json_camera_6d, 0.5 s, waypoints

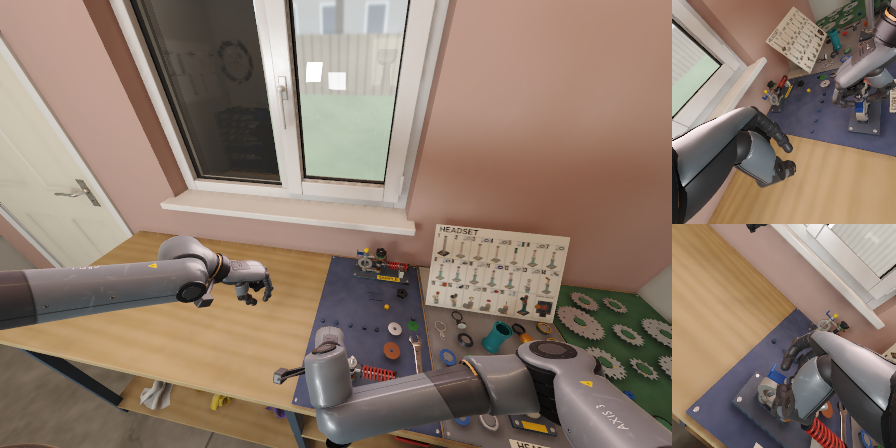R -27 344 577, -1 81 59, 5 -59 81, 10, tips 18 28 108, 26 65 109, 6 44 75, -13 41 66. L -202 193 587, 1 81 58, -78 37 -50, 3, tips 17 -32 123, 25 -60 125, 6 -44 75, -13 -40 66. Base. Camera 729, 0 -81 -58
{"right": {"position": [-0.027, 0.344, 0.577], "rotation": [-0.999, -0.034, 0.032, 0.046, -0.587, 0.808], "gripper": 0.010, "thumb": [0.018, 0.028, 0.108], "index": [0.026, 0.065, 0.109], "middle": [0.006, 0.044, 0.075], "ring": [-0.013, 0.041, 0.066]}, "left": {"position": [-0.202, 0.193, 0.587], "rotation": [0.621, 0.452, -0.641, -0.784, 0.367, -0.501], "gripper": 0.003, "thumb": [0.017, -0.032, 0.123], "index": [0.025, -0.060, 0.125], "middle": [0.006, -0.044, 0.075], "ring": [-0.013, -0.040, 0.066]}, "base": [0.000, 0.000, 0.000]}

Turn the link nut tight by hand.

{"right": {"position": [0.000, 0.348, 0.572], "rotation": [-0.999, -0.029, 0.028, 0.039, -0.589, 0.807], "gripper": 0.010, "thumb": [0.018, 0.028, 0.107], "index": [0.025, 0.065, 0.109], "middle": [0.006, 0.044, 0.075], "ring": [-0.013, 0.041, 0.066]}, "left": {"position": [-0.199, 0.193, 0.585], "rotation": [0.623, 0.452, -0.638, -0.782, 0.366, -0.504], "gripper": 0.004, "thumb": [0.017, -0.033, 0.123], "index": [0.025, -0.060, 0.125], "middle": [0.006, -0.044, 0.075], "ring": [-0.013, -0.040, 0.066]}, "base": [0.000, 0.000, 0.000]}
